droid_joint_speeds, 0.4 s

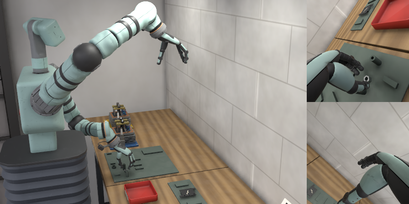R joints 130 79 -96 89 -106 95 -172, 484 -285 1464, 0 0 -100, 100 0 0, 81, tips 13 -10 103, 18 89 104, 3 90 105. L joints 19 16 -58 110 25 -95 77, 329 -14 918, 0 1 -100, -94 33 0, 24, tips 13 -21 105, 20 -58 105, 5 -58 105. Torso joints 405. Base. Camera 85 -1639 1756, 22 93 -30, 97 -24 -3

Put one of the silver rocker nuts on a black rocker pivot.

[0.00, 0.00, 0.00, 0.00, 0.00, 0.00, -0.01, 0.00, 0.000, 0.000, 0.000, 0.000, 0.000, 0.000, 0.000, 0.000, 0.000, 0.03, 0.07, -0.10, -0.11, -0.09, 0.24, 0.00, 0.69, 0.000, 0.000, 0.000, 0.000, 0.000, 0.000, 0.000, 0.000, 0.000, -0.002, 0.000, 0.000, 0.000]
